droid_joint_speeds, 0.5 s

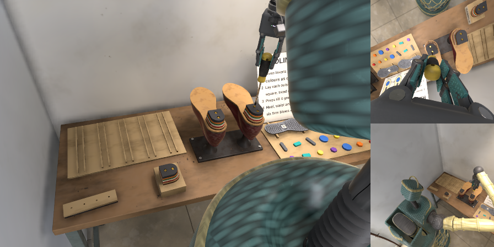R joints 126 67 77 115 -69 -103 96, 596 -363 401, -1 0 -100, 74 67 -1, 30. Torso joints 639. Base. Camera 2 204 822, 66 -32 -67, -41 -91 3

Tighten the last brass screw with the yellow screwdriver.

[-0.11, 0.01, 0.14, 0.01, -0.04, -0.04, -1.86, 1.00, -0.001, 0.000, 0.000, 0.000]
